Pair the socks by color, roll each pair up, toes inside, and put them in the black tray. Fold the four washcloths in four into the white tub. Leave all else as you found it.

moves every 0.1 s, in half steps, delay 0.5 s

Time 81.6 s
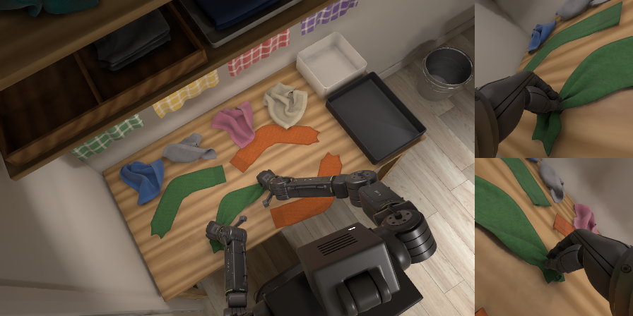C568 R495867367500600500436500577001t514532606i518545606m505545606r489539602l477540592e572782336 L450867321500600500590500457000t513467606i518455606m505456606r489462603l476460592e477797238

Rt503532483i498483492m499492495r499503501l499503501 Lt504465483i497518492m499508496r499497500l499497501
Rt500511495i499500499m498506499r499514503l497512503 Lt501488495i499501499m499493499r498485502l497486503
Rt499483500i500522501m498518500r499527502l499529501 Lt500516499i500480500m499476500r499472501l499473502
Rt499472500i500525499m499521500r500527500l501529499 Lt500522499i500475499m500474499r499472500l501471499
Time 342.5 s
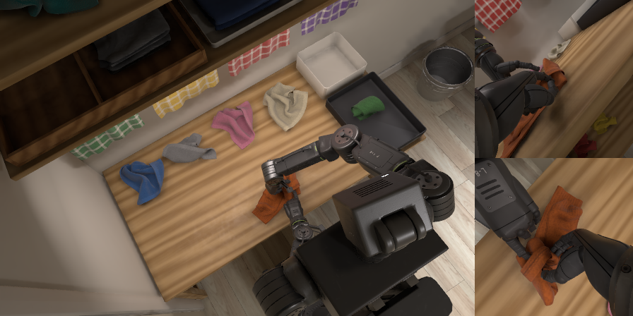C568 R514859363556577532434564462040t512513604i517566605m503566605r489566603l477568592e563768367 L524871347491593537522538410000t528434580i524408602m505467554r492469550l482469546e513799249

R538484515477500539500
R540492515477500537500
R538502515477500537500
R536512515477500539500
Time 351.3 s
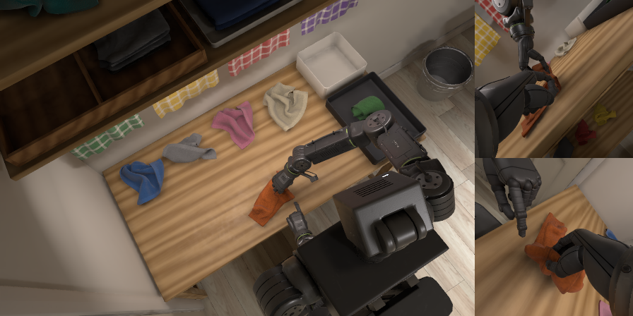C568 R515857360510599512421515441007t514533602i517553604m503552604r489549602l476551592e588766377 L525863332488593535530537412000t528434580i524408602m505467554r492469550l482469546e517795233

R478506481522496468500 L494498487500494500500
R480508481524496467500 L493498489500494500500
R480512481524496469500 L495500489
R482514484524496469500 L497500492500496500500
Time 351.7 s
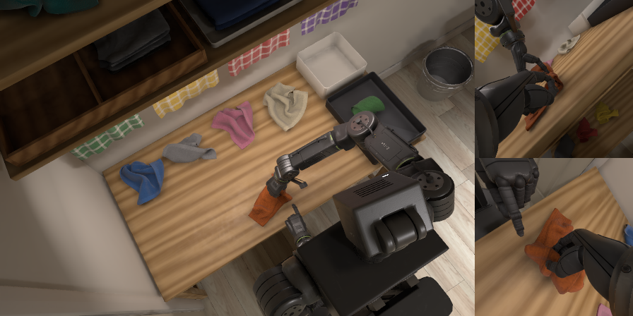C568 R511857358527593526427537443007t514533602i517553604m503552604r489549602l476551592e575764375 L524863330487593535533537413000t528434580i524408602m505467554r492469550l482469546e517795231

R486516486522496470500e438524428
R488514486519496474500e451530425
R493514489515498480500e464528433
R497510492512498485500i500494499e474522446
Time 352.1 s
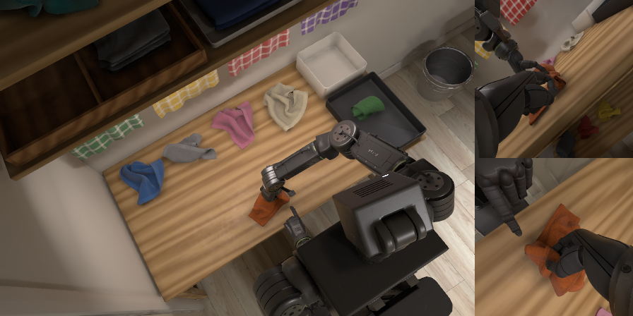C568 R508858356544581539437558449007t514533602i517552604m503552604r489549602l476551592e562764369 L523862328486593534536537415000t528434580i524408602m505467554r492469550l482469546e517794230

R500506496507498491500
hold
R502500498502500498500t500509497l500499500
Ri500494498m500498500r501499500
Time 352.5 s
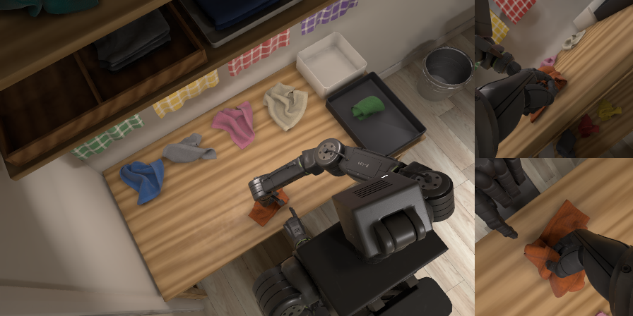C568 R506860354555567549450574456007t514533602i517552604m503552604r489549602l476551592e551768356 L522863327485593534538537415000t528434580i524408602m505467554r492469550l482469546e518794230

hold
hold
Rm500498499r500499500
hold
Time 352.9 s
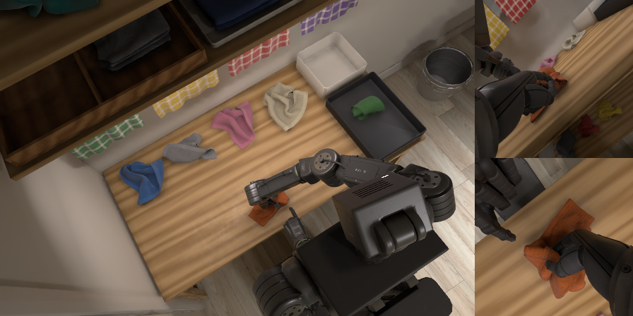C568 R506861353559562552454579459007t514533602i518552605m503552604r489549602l476551592e547771349 L522863327485593534538537415000t528434580i524408602m505467554r492469550l482469546e518794230

L500496502e490504503
Rt500510497 L495490505e481504504
L490488513e475508509
L481492522e474510517
Rt500510496i500493498r500499500l500499500 L478500528e477512523
Rm501497499 L476508529
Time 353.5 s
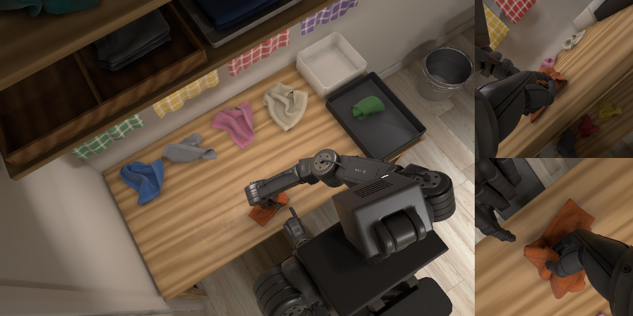C568 R506861353559561553454579459006t514532603i518552605m503551604r490548602l476550592e547771349 L522863327485593534538537415000t528434580i524408602m505467554r492469550l482469546e518794230

L478518528
Ri499493498 L481526524
L486532518
Rm500498500 L491532511
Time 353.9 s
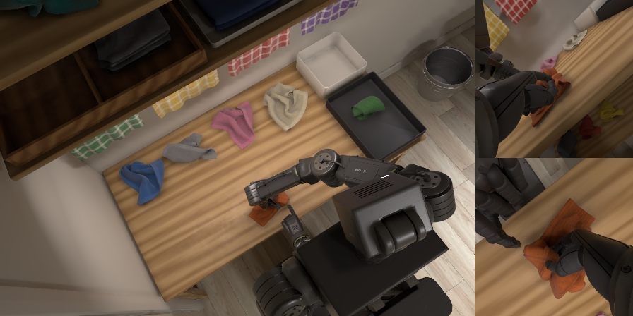C568 R506861353559561553454579459006t514532603i518552605m503551604r490548602l476550592e547771349 L520861330485593534538537415000t528434580i524408602m505467554r492469550l482469546e514795231

L495530505
Rt500511496 L500524502
R502498498498500502500t500509497i500494498r500501500l500501500 L500518500
R502496498498500504500t499500499i500499499m500502500r500505500l500505500
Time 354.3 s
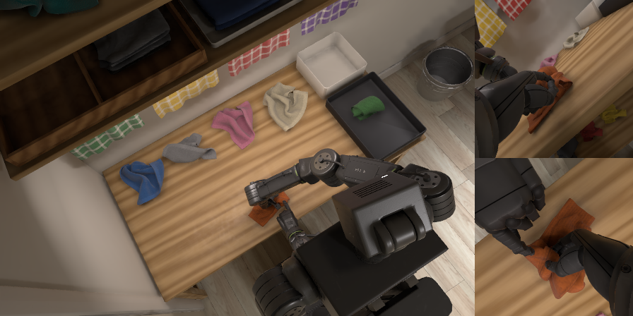C568 R506861353559561552454579459006t514532603i518552605m504551604r490548602l476549592e547771349 L516865335485593534538537415000t528434580i524408602m505467554r492469550l482469546e511797236

R500494498495500505500t499491501i500504500m500506500r500508500l500507500e516502514
R500494498495500507500t499488501i500505500m500507500r500508500l500507500e518506514 L502500500i499501501
R500494498493500507500t499489501i500505500m500506500r500507500l501507500
R502494500493500507500m500503501r500504500
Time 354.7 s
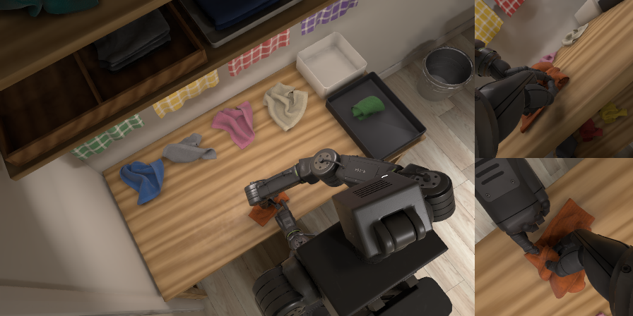C568 R506861353559561552454579459006t514533603i517552605m504551605r490548602l476549592e547771349 L515870336485593534538537415000t528434580i525407601m505467554r492469550l482469546e511798240

R500494500493500507500t500498500e521508513
R500494498493500507500
R500494498495500507500t500501500i500499500
R502494498495500507500e523510511
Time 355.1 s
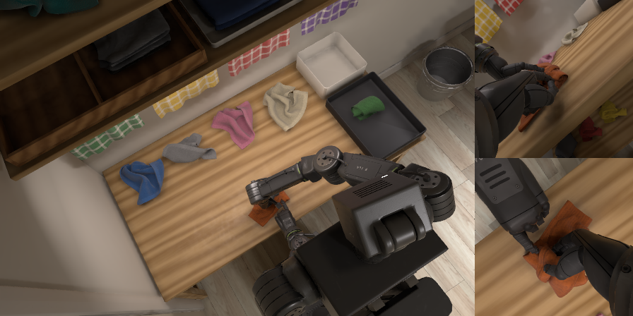C568 R505861353557564551452577457018t513525604i517556605m504556605r490555602l476555592e549771351 L515871336485593534538537415000t528434580i524407602m505467554r492469550l482469546e510798241

R500492496493500511500t500494500i500506500m500506499r500506500l500507500
R499488496488500515500t500489500i500511500m500511499r500511500l500509500
R495480495483500520500m500510500l500508499
R498472498479502526500l500506499
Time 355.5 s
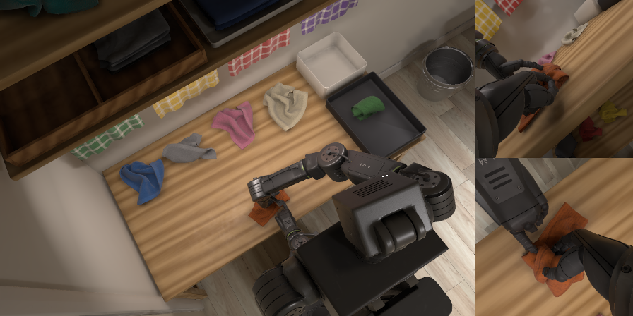C568 R505860353554569548448572454027t513520604i517559605m504559606r490559602l477560592e553772354 L515871336485593534538537415000t528434580i524408602m505467554r492469550l482469546e511798241

R504466500474502531500
R513462508471502535500
R521464513469502536500
R526468517469502536500
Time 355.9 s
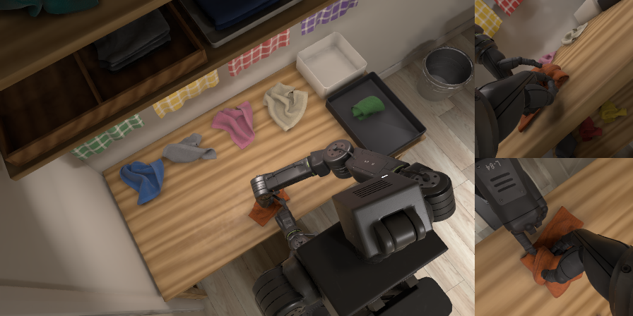C568 R504859352549576544444566450041t513513604i517566605m504566605r490567602l477567592e557774357 L515871336485593534538537415000t528434580i524408602m505467554r492469550l482469546e511798241

R530476522470502535500
R533486524470500535500
R534498522471500535500
R532510522471502537500
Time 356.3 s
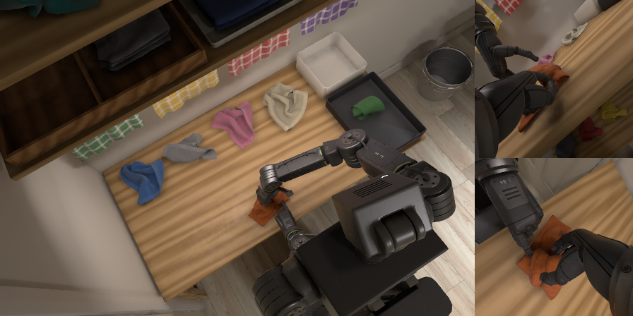C568 R504853352534589530433545441048t513509604i517569605m504570605r490570602l477572591e568773365 L515871336485593534538537415000t528434580i524408602m505467554r492469550l482469546e511798241

R526522517471502537500
R520532515471502537500
R513536510471502535500
R509538505471502535500
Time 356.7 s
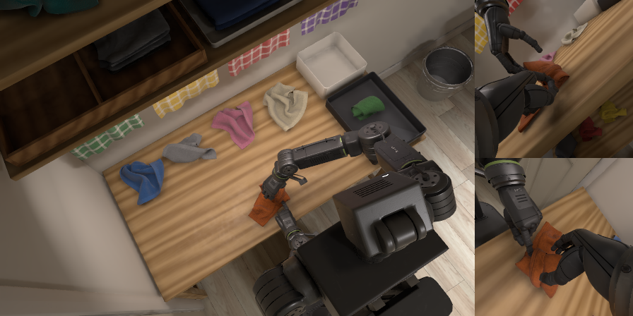C568 R509850355514598512426519436048t513509604i517569605m504570605r490570602l477572591e584773371 L515871336485593534538537415000t528434580i524408602m505467554r492469550l482469546e511798241

R506540503474502533500
R504540500476502531500
R500538498481500524500
R499534496490500515500
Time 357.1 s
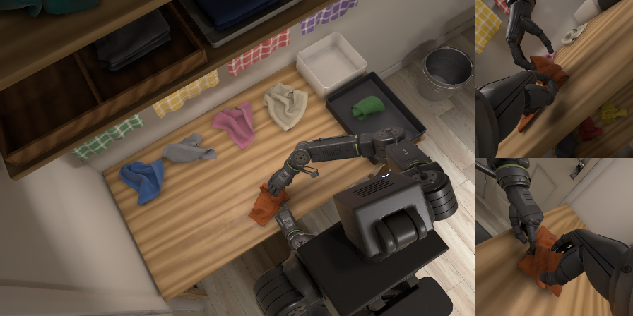C568 R512854358493600494424491435048t513509604i517569605m504570605r490570602l477572591e595777369 L515870336485593534538537415000t528434580i524408602m505467554r492469550l482469546e511798241

R499528496
R499522496
R500516496
Ri501500501
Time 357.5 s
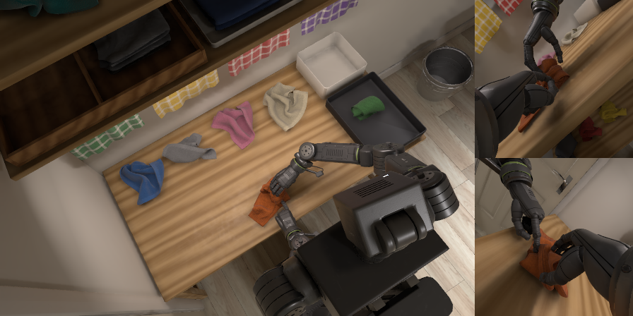C568 R513860359474594478428466440048t513509604i517569605m504570605r490570602l477572591e595785360 L515870336485593534538537415000t528434580i524408602m505467554r492469550l482469546e511798241

hold
hold
Li501500500
hold
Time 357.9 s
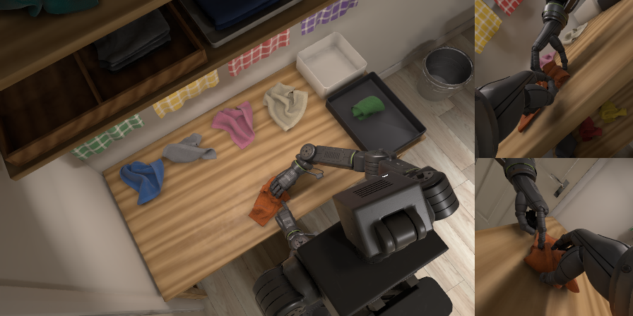C568 R512865358470592475429460441048t513509604i517570605m504570605r490570602l477572591e588787355 L515871336485593534538537415000t528434580i524408602m505467554r492469550l482469546e511798241

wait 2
Rt500499501m499499500
R500500498 L500498498
Re507504507 Le501506494
R500500498i500499499m500499500e517512510 Le501516488
Rt499498500e529522514 Le502526482
R500500498e534530516 Le503532478
Rt499498499e536532517 Le501536478
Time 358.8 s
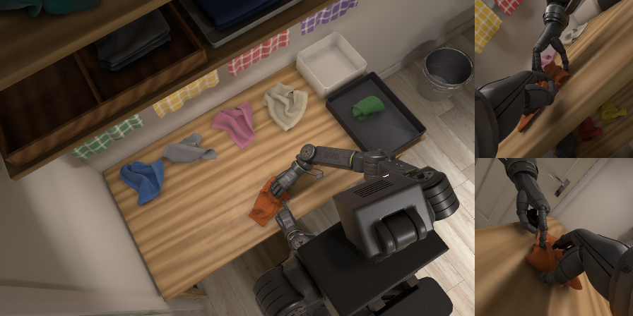C568 R512866358470592475429461441048t513509605i518570606m503570605r490570602l477572591e588787355 L515870336485593534538537415000t528434580i524408602m505467554r492469550l482469546e511798241

Ri499500500m501500500e532532516 Le501538478
Re528530516 Le500536482
R500500498t499498500e523526513 Le500532486
Re517520510 Le499524490
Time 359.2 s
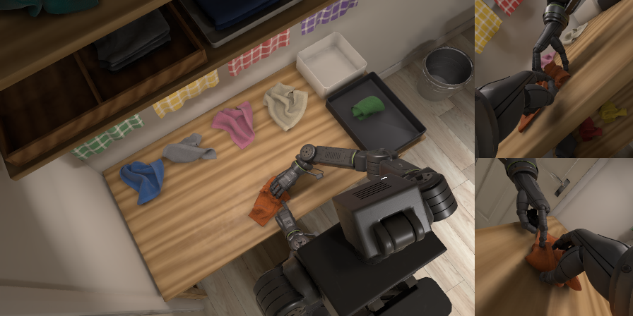C568 R512866358470592475429461441047t513509605i518570605m503569605r490570602l477572591e590789357 L515870336485593534538537415000t528434580i525408602m505467554r492469550l482469546e511800239

Rt499498500 L500500498
Ri501499501
hold
hold
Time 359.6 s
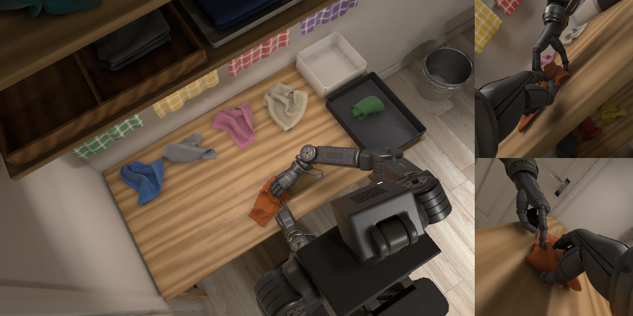C568 R512866358470592475429461441048t513509604i517570605m504570605r490570602l477572591e596795360 L515870336485593534538537415000t528434580i525408602m505467554r492469550l482469546e511807235

hold
hold
Rm499500500
hold
hold
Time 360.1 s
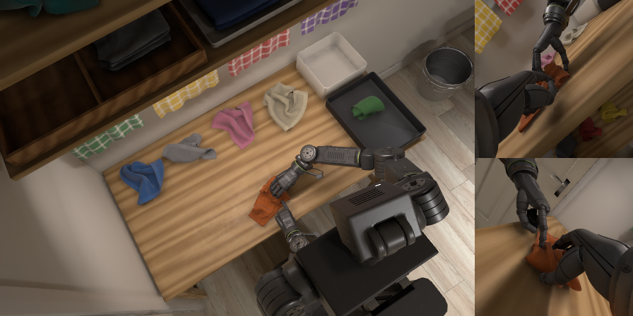C568 R512866358470592475429461441048t513509604i517570605m504570605r490570602l477572591e598797361 L515870336485593534538537415000t528434580i525408602m505467554r492469550l482469546e511810234

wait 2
R499504496505500495500t500502501i500498500m500498500r500498500l500498500
R497506496507500491500t500506500r500494500l500494500
R497506494t501512499i500495499m500497499
R497504496500500500500t501516498i500492499m500495499r500496500l500496500
R497500496497500506500t501514498i500491499m500494500r500496500l500496500
R497500494495500507500t501511498i500492499m500494500r500495500l500495500
R497500494493500507500t500508498i500492499m500494499r500494500l500494500
R497502494493500509500t500506498i500493499m500494499r500494500l500495500
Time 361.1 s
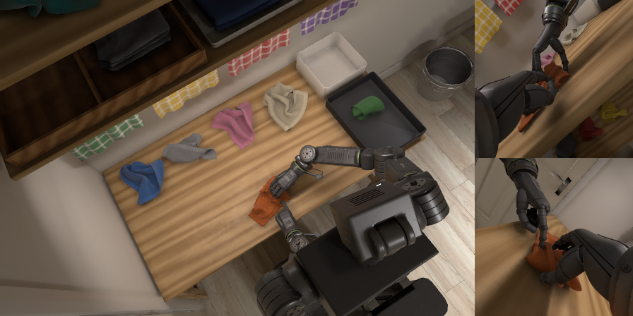C568 R512866358472593477428464440046t512510605i518569606m503569605r490568602l477569591e598797362 L515870336485593534538537415000t528434580i525408602m505467554r492469550l482469546e511810234

R497502496493500511500t500505499i500493500r500495500l500496500
R497502496491500511500t500505499i500494499m501496500l500497500
R497502496490500513500t500506499i500494499m501496500r500497500l500497500
R497502494488500513500i500494499m500496500r500497500l500497500
